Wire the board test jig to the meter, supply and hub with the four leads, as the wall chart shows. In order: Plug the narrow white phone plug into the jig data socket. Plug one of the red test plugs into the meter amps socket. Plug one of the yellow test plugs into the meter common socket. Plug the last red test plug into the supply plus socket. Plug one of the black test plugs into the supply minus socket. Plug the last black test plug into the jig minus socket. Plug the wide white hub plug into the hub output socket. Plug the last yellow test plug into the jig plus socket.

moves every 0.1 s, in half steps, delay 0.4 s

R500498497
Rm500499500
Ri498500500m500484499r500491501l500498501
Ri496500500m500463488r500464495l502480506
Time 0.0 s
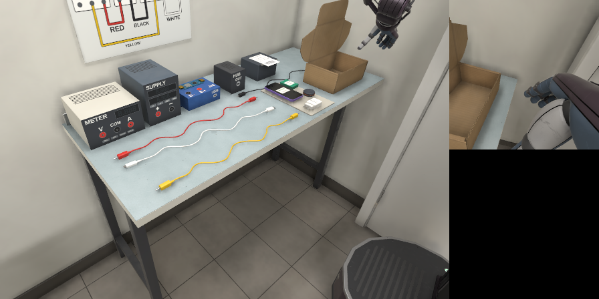C539 R619581492477589538586500551081t513490603i518589604m503590605r489590602l476588586e646492479

Ri496500500m501453468r502446473l505455497
Ri497500500m502464463r502457456l506448473
Rm501484473r502480463l503468461
Rl501489471
Rm500499495l500500486
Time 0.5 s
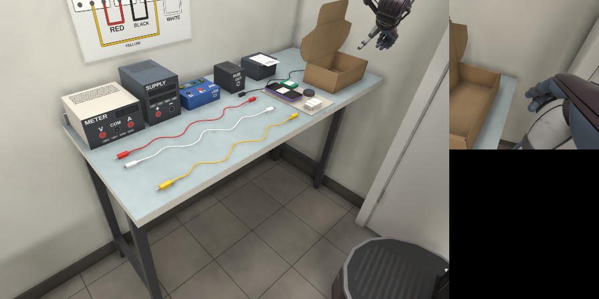C539 R619581492477589538586500551073t513490603i515589604m503562599r489565601l478576591e646492479

Rm500500496r500500496l501500495
B501500502
Rr500501497 B504500507
Rr500500499 B509500514
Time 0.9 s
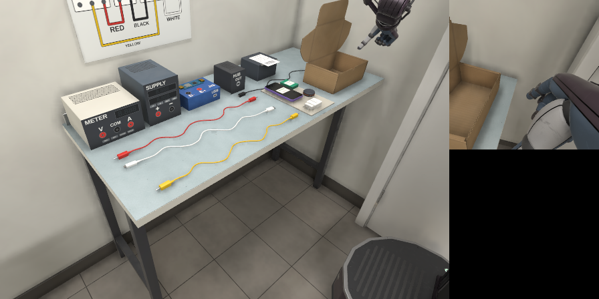C539 R619581492477589538586500551061t513489603i513589604m505537566r491533560l482532554e646492479

Rr500500499 B513499521
B517499528
B521499535
B526500542
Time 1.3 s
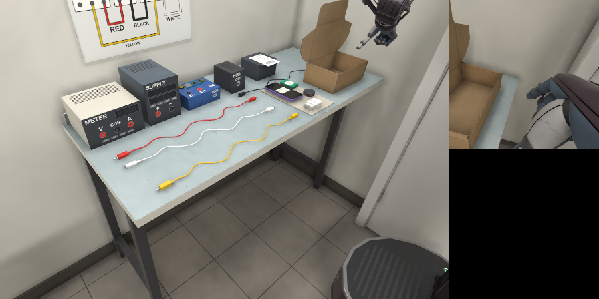C539 R617580492476589538585500552061t513489603i513589604m505537563r491534556l482532551e645492480

B529500548
B533500554
B536500560
B540500565
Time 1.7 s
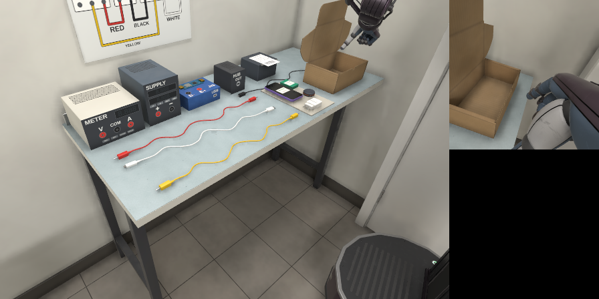C539 R604581492474589536581500558061t513489603i513589604m505537563r492534556l482532551e632492481

B542501570
B544501573
B547501577
B548500579
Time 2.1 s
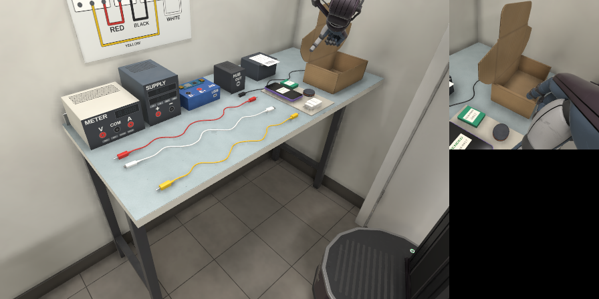C539 R571581485468589531569500572061t513489603i513589604m505537563r492533556l482532551e605492481

B550501583
R501500498 B552501586
B553502587
B552501586
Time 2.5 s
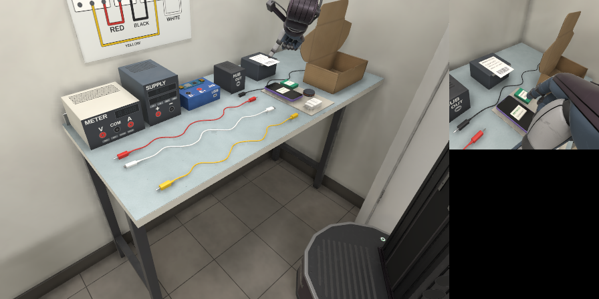C539 R534581470462589523552500585061t513489603i513589604m505537563r492533556l482532551e568492473

B553502587
B553501588
B552502587
B550501584
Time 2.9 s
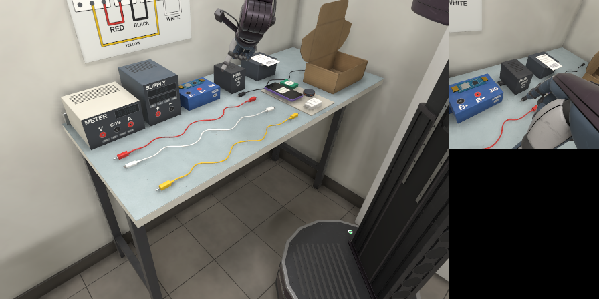C539 R496581444457590513529500596061t513489603i513589604m505537563r492533556l482532551e529492455

B549501580
B548501578
B546501576
B543500572
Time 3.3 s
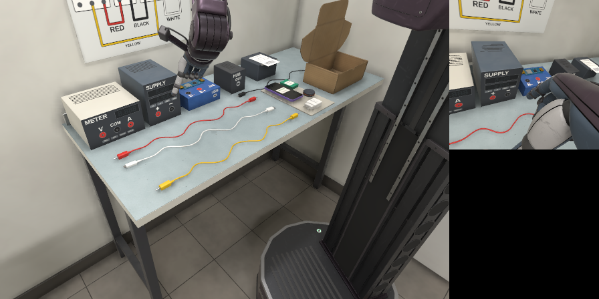C539 R469581412455589503507500600061t513489603i513589604m505537563r492533556l482532551e495492427

B541500568
B538500562
B534500557
B531500552
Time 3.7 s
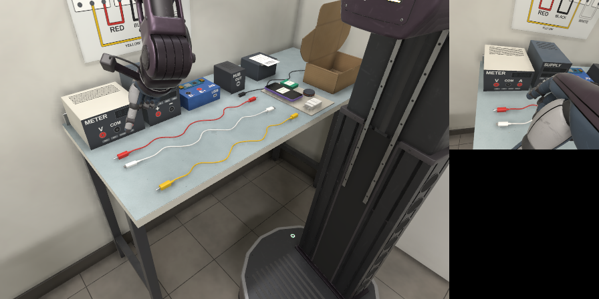C539 R447581369456589492481500598061t513489603i513589604m505537563r492533556l482532551e471492395

B527500545
B524500539
B519499532
B516499525
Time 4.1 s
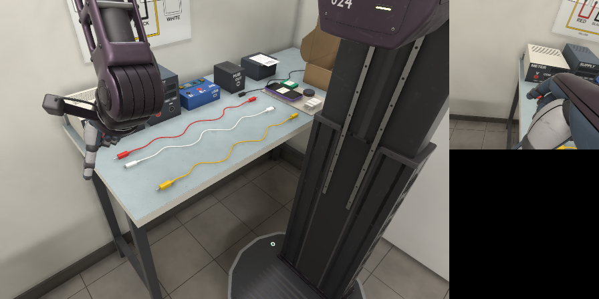C539 R439581341458589485466500594061t513489603i513589604m505537563r492533556l482532551e457492365

B511499518
B507500511
hold
hold
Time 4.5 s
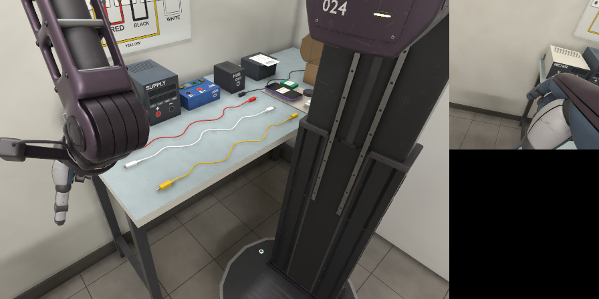C539 R437581317460589480454500589061t513489603i513589604m505537563r492533556l482532551e452492345

hold
hold
hold
hold
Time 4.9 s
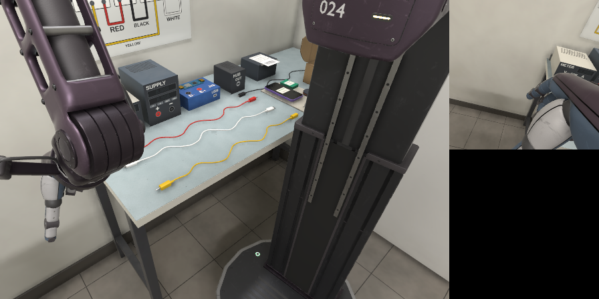C539 R437581312461589478452500588061t513489603i513589604m505537563r492533556l482532551e450492339

hold
hold
R501488518502502474500t500506501i500494501e483470535
R501476536501502448500t500510499i500489497e466456575
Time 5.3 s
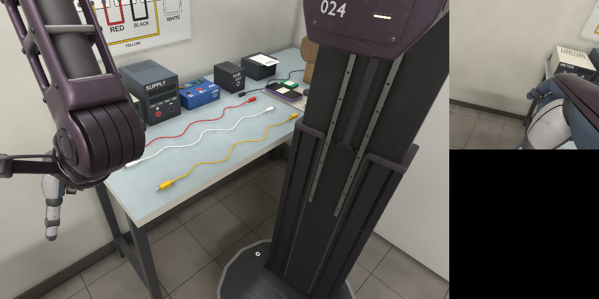C539 R437581312461589478452500588061t513489603i513589604m505537563r492533556l482532551e450492339

R499470547497500435500t500512495i500486491
R501474551491498433500t500513489i500487487
R504478554482496434500t500511488i500490490e460500645
R506482555474496438500t501511491i501490495e469524657
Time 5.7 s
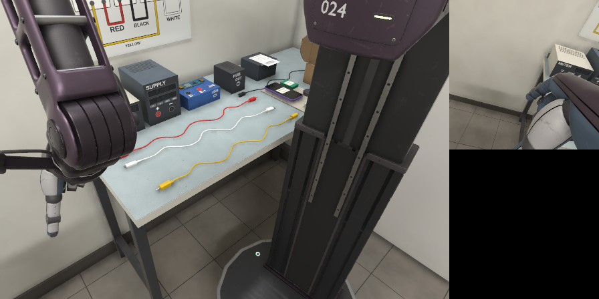C539 R437580313465592479452502588059t513491604i513587604m505537563r492533556l482532551e450490341

R509486557465494443500t501510496i501490499e483546665
R511494561457492447500t501510499i501490500e500552668
R515502566449490454500t501509500i501495500e519562667
R517512570445490463500t500504499i500498499l500500499
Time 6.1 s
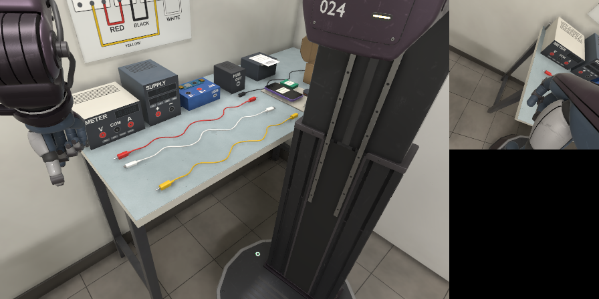C539 R438576323509596474458527587033t513507595i513569593m505537563r492533556l482532551e441485365

R522524580439492474500t500508497i502489495m501500498r500501498l500500498
R526538585435494486500t500500499i500498500m501500500r500501500l500501500
R529556595436498504500t500501500
R525572602442504524500t501505498i501496499m499500500r500499500l500501500
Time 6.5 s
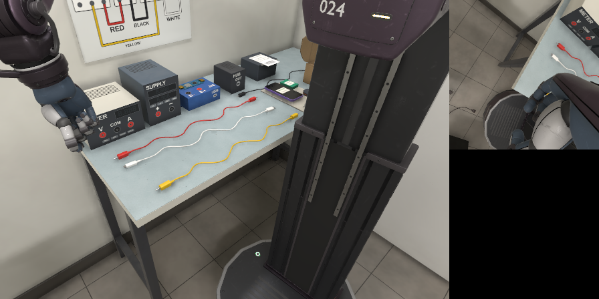C539 R441574335546572448472567569014t514520591i514558592m505537562r492533556l482532550e440494397

R520584606459514541500t500500501i499502501m499500500r500499500l500499500
R512582597477520550500i499502501l500499500e533494540
R505568579492520547500m500500501e504492508
R499548554502516537500
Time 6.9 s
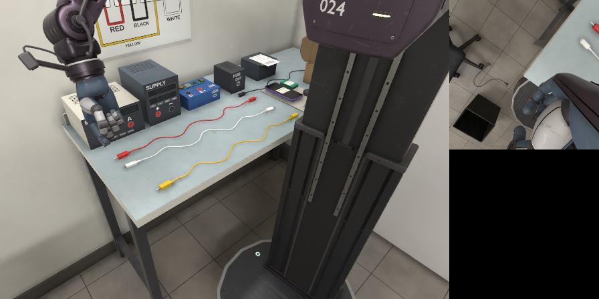C539 R446582352551542425475591534010t514523590i515554591m506536562r492534555l482533550e452502424

R496536535505514529500
R496534532508514526500
R497536538511516528500
R494548551521520536500e482532474
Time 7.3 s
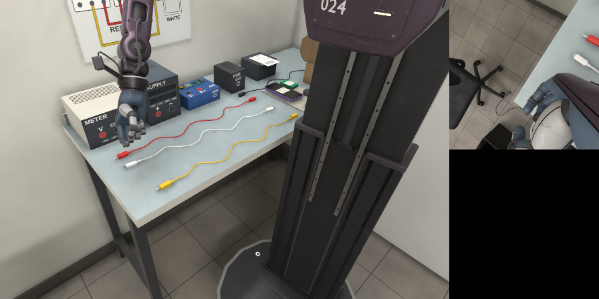C539 R447596370529542414451584525010t514523590i514555592m505536562r492533555l482532550e460502434

R490560563532526544500e479550464
R486564568542528544500e482566461
R486564565548530539500e487572460
R484562561554528531500e491574458
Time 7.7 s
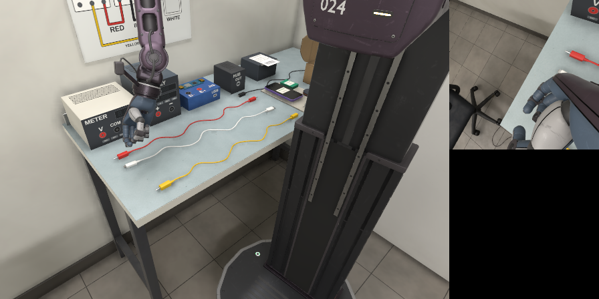C539 R446604378511551415439571535010t514523591i514556592m505536563r492533555l482532550e457503431

R482560557558528526500
R480556553561526522500
R482550544556524515500
R487530523536516509500
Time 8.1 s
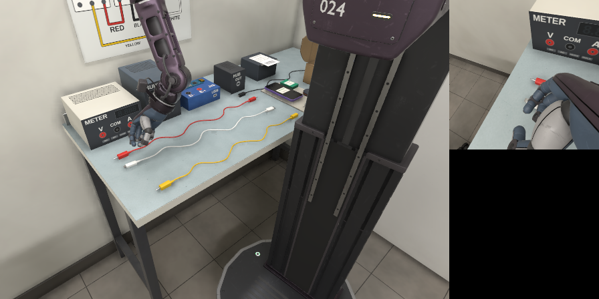C539 R442617392480572433432539562010t514523591i514556592m505536563r492533555l482532550e453514424

hold
hold
hold
hold
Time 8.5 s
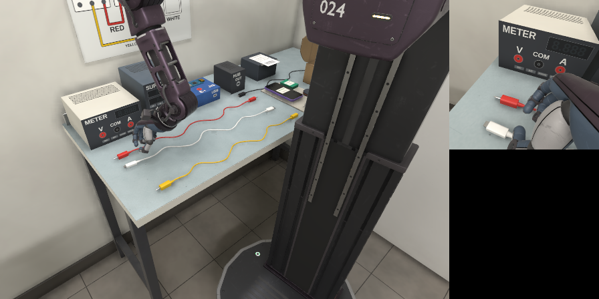C539 R438628403462587469441503581010t514523591i514556592m505536563r492533555l482532550e453528414

hold
R501500496
R501500496
hold
hold
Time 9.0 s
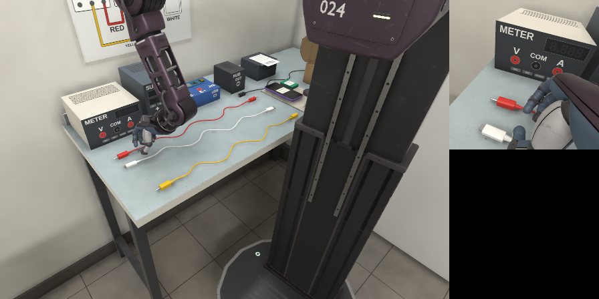C539 R437629404460587472442500582010t514523591i514556592m505536563r492533555l482532550e453530412

R492522484500496500500t500498500i500502500
R483546472500494500500t500497500i500503500
R483554472t500497500
R489544484
R498524493
hold
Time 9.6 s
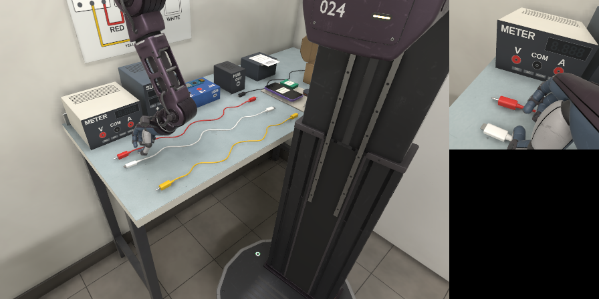C539 R437629403460587472442500582010t514523591i514556592m505536563r492533555l482532550e453531411

R501508496501500498500t499499501i499501501
hold
Rt498499501
R500502497t499501501i500499501
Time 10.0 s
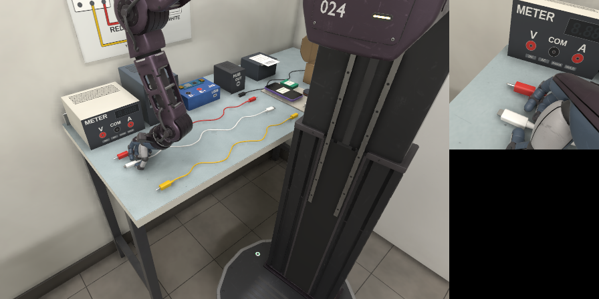C539 R434638399461587471440500580014t515520590i515558591m505536563r492533555l482532550e454538406

R500494497t499504499i500496499m500500498r500501499l501501499
R501492498t500508498i501493498m500500497r500500497l501500498
R501496498t500509497i501492497
R501502498m500500497r500500498l501500498
